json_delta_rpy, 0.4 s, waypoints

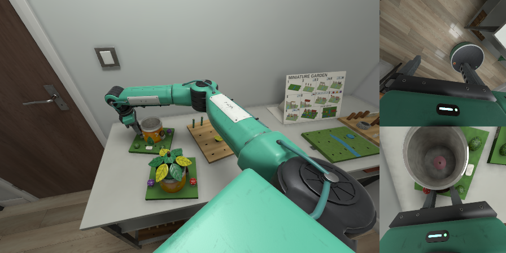R 708 -167 86, -7 -19 -98, -94 34 0, 34. L 359 503 313, 0 0 -100, 0 -100 0, 110. Base. Head -38 42. Camera 120 -49 596, 58 -46 -67, -61 -79 0

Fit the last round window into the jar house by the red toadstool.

{"right": {"position": {"x": -1.2, "y": -1.6, "z": -8.0}, "rotation": {"roll": -0.1, "pitch": -0.1, "yaw": 0.1}, "grip": 0.22}, "left": {"position": {"x": -0.2, "y": -0.4, "z": 0.1}, "rotation": {"roll": 0.1, "pitch": -0.1, "yaw": 0.0}}, "base": {"forward": -0.2, "left": -0.2, "turn_left": 0.0}}
